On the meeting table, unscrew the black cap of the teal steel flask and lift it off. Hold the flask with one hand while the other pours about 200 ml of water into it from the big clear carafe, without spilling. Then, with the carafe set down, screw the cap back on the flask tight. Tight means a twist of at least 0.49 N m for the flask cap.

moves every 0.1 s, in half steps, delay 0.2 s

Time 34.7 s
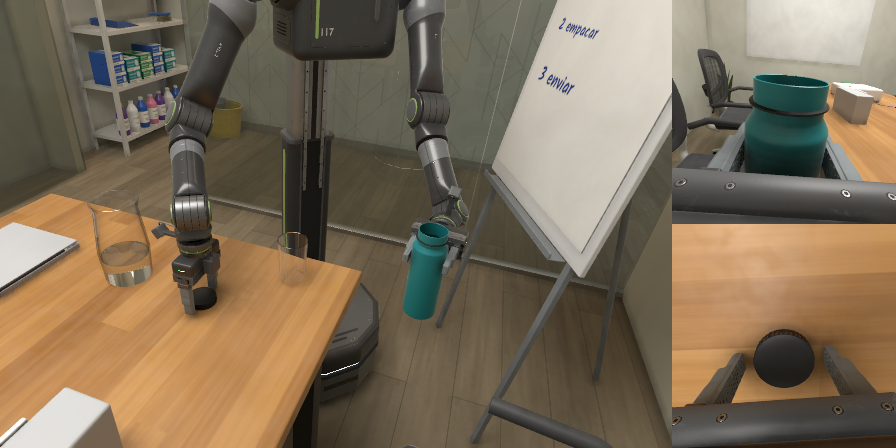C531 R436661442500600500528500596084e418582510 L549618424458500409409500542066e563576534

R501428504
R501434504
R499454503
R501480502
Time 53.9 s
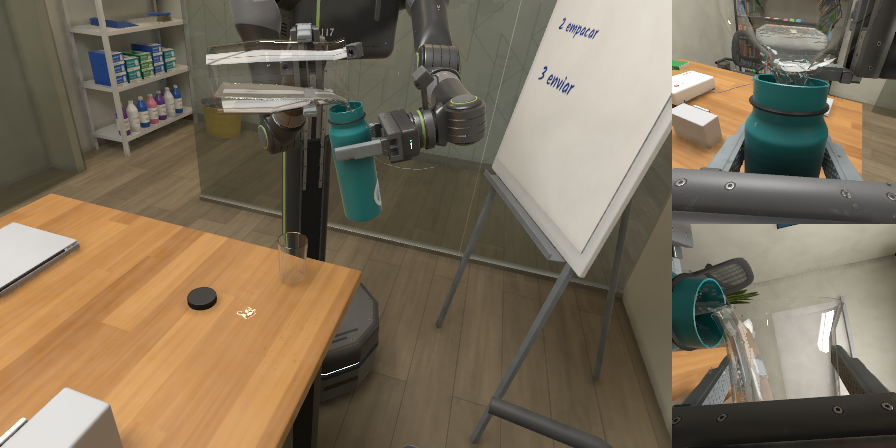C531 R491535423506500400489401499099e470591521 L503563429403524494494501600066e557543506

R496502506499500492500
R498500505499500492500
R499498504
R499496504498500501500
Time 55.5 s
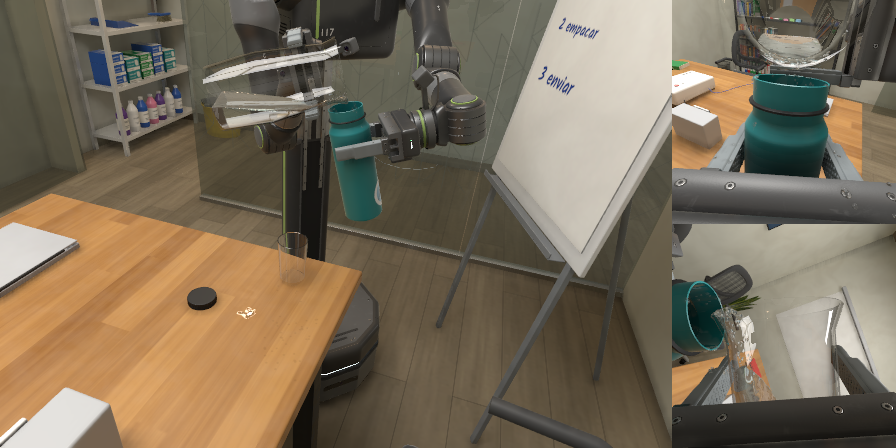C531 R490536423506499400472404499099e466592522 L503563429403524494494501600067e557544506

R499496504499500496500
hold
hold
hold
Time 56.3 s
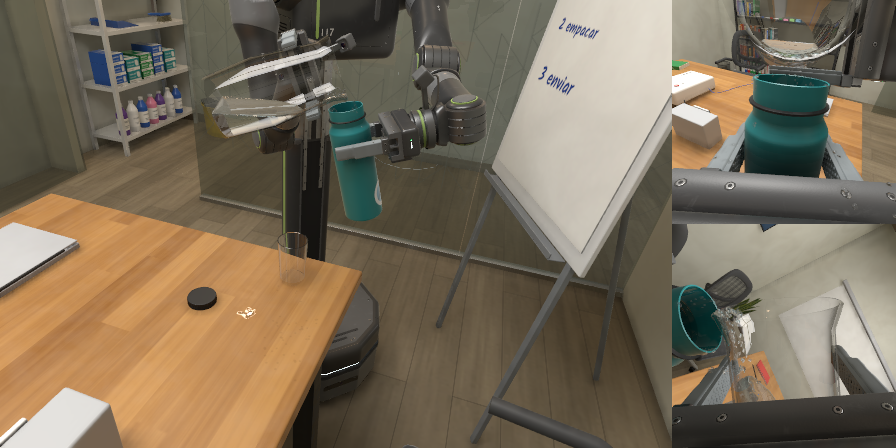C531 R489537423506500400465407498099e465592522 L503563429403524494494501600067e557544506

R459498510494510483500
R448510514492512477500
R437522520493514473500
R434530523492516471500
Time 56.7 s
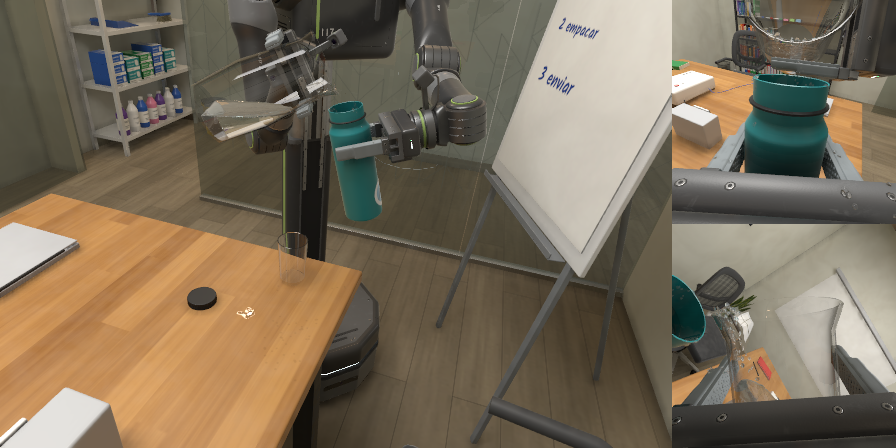C531 R483536423500497400454411503099e460592522 L503563429403524494494501600067e557544506

R432534523492516471500
R432540523492516471500
R433544525491516469500 L503496508
R433546527491514469500 L504500505500498500500
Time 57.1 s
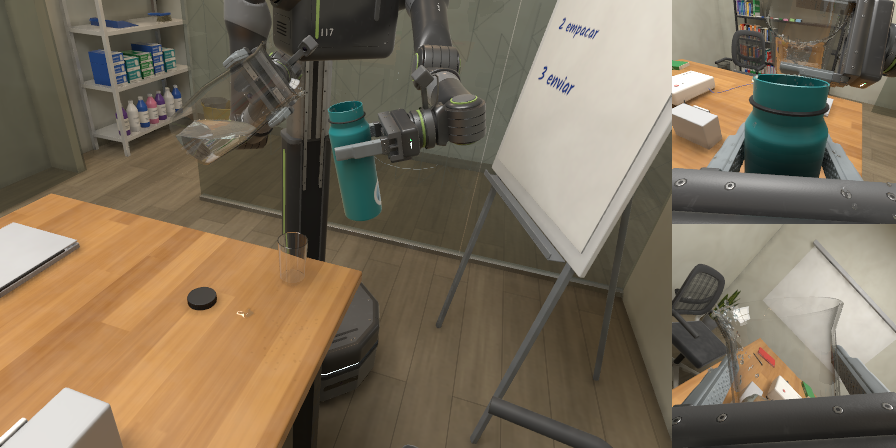C531 R468544427488493401435425513099e447594531 L503563429403524494494501600067e557544506

R431548528492514471500 L510504503499494503500
R429550529492516471500 L516512503499492503500
R432550530491516469500 L520520502497490503500
R432552530491516469500 L525526498498486505500
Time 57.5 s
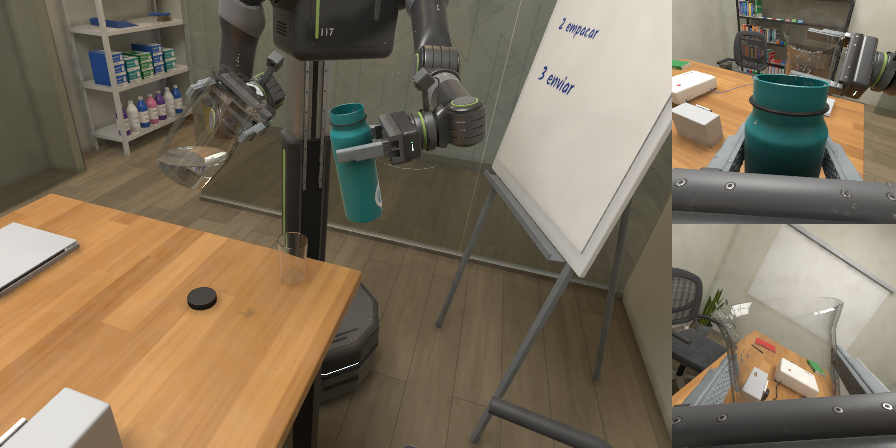C531 R452555431476492403421444524099e433592542 L504565428403523492492501600067e557545507

R428556531491516469500 L530530496498482505500
R427560534490518470500 L530534496496480506500
R426562536490518472500 L528534497496482506500
R424564537491518474500 L528532497498482505500
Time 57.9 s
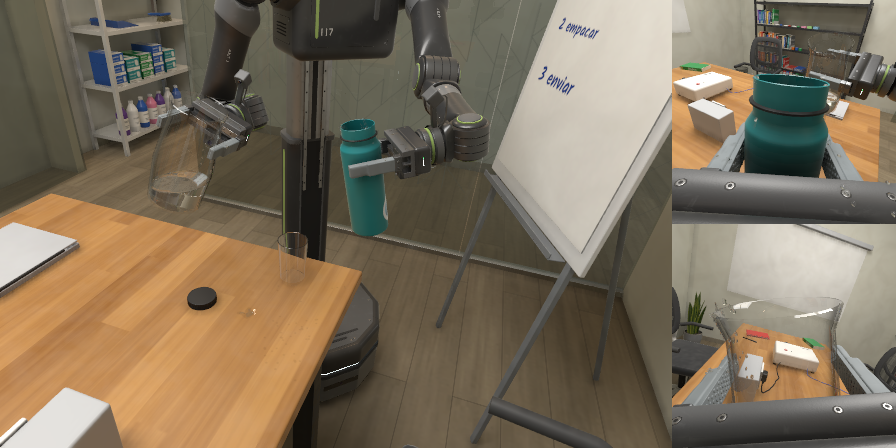C531 R436568437463495407413467537099e421588550 L509571427404520481481502598067e559551511

R424566537490518476500 L530532496498482505500
R424566537492518482500 L531534498498482505500
R424566537495518485500 L532532500498482505500
R426566536496518489500 L530530500498480505500
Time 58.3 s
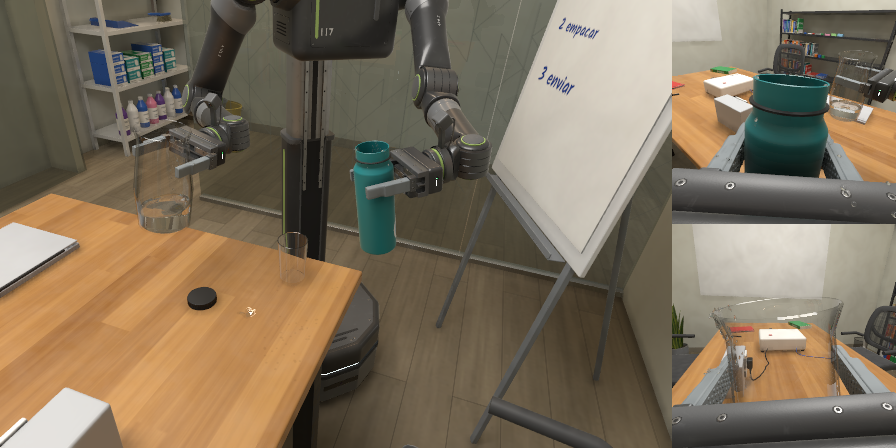C531 R419583444450497413414489550099e413583557 L515579425407515467467504594067e561558515

R428568537496518493500 L527530499498480505500
R428570537497518497500 L530530500498482505500
R430570537499518498500 L530530500498482505500
R439568532500518500500 L530530500497482503500
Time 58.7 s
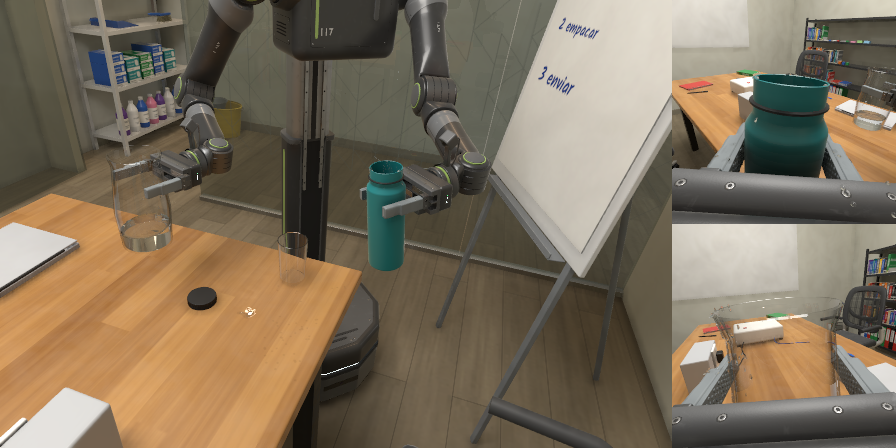C531 R402599451439498421421499561099e408579559 L521588423412510453454504589067e562563520

R448566528500516500500 L530530502497482503500
R464560523501514497500 L530528502498480505500
R478550516501510497500 L528528503499480504500
R491538510500508500500 L528526503499482503500
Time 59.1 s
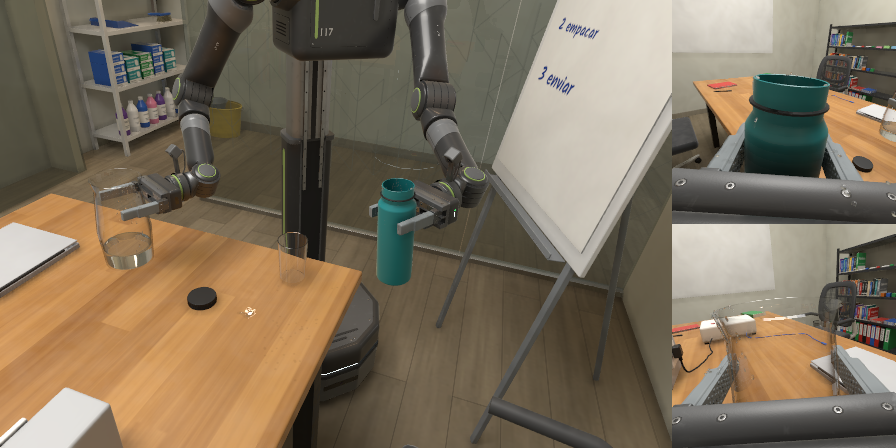C531 R386618457428498430430499572099e409581556 L528596422420506440440504580067e563568525

R499526504 L529526505499482503500
R503514501500502500500 L529526505499480503500
R503508503 L529526505499480503500
R501504504 L529524505499482503500
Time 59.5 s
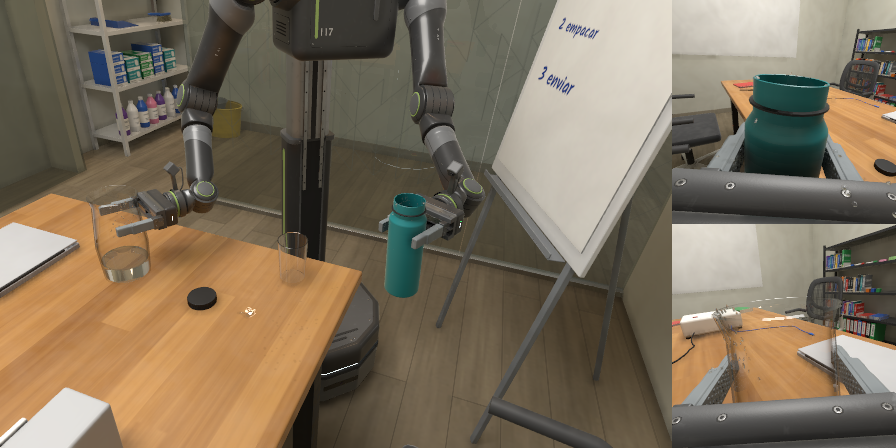C531 R384626458425499434434499575099e412583553 L534602422428504430430504572067e563571527

L528526507499482504500
R501498502 L529524509499480504500
L529522509499480503500
L528522507501482502500
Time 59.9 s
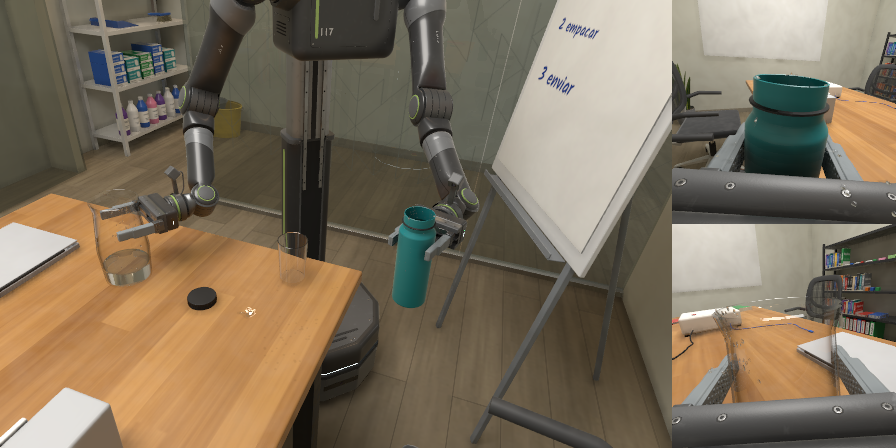C531 R384628458425499434434499575099e413583552 L541610423441501419419502559067e563574531

L525520506501484502500
L521514505501486502500
L517512507501488502500
L511506507500492500500
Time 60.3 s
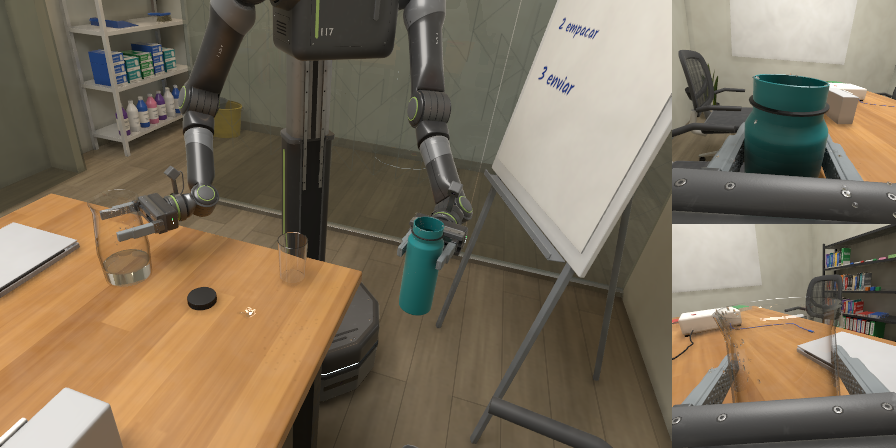C531 R384628458425499434434499575099e413583552 L547616424453500412412501547067e563575533

L506502506500496500500
L504498505
hold
hold
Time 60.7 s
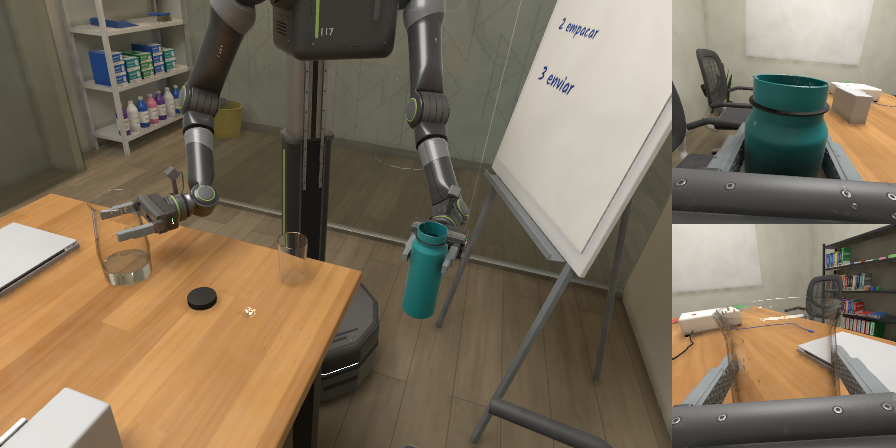C531 R384628458425499434434499575099e413583552 L549618424457500410410500543067e563575533

hold
R501500504499500498511
hold
hold
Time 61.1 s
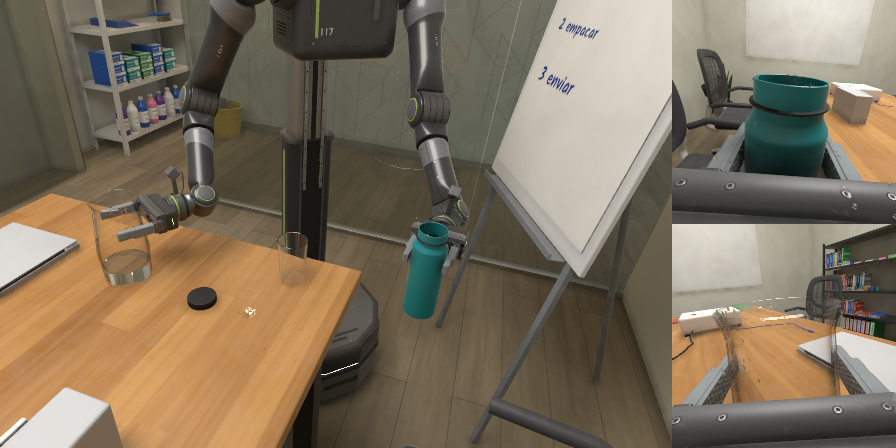C531 R384628458425499434434499575099e413583552 L549618424457500410410500543067e563575533

hold
hold
hold
R510496511
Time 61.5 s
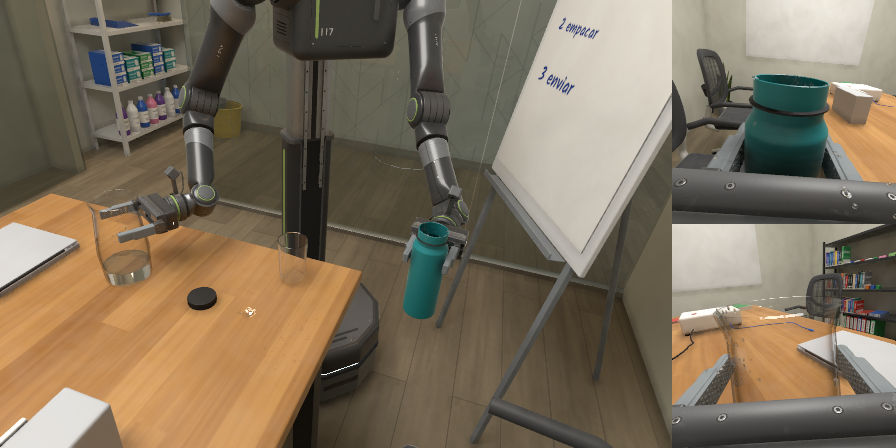C531 R384628458425500434434500575110e413584552 L549618424457500410410500543067e563575533

R526496525
R544498542
R561496553500500500500
R566488557
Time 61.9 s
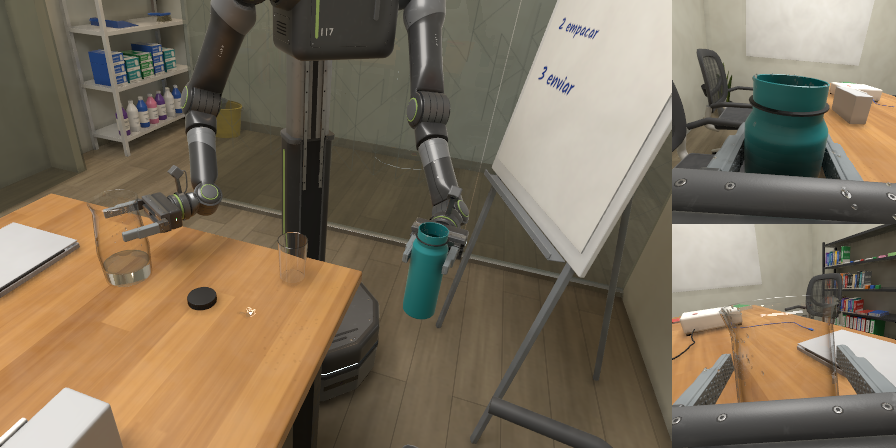C531 R387628461425500434434500575110e414584554 L549618424457500410410500543067e563575533

R564476556
R552468548
R540466537
R525474523
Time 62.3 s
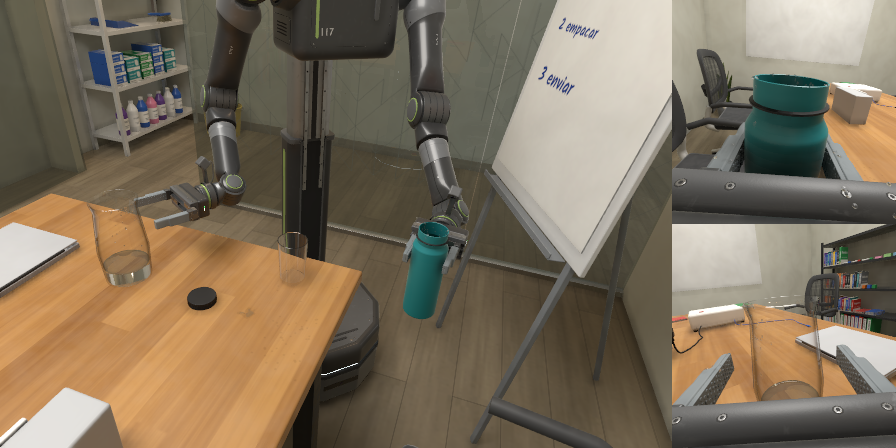C531 R402624474425500434434500575110e426584570 L549618424457500410410500543067e563575533

R510486511
hold
hold
hold
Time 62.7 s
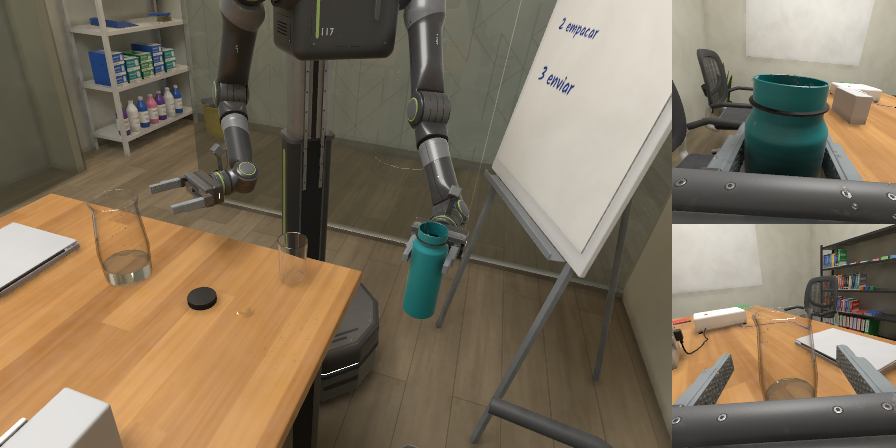C531 R406620478425500434434500575110e429583574 L549618424457500410410500543067e563575533

hold
hold
R501500502
R502500499
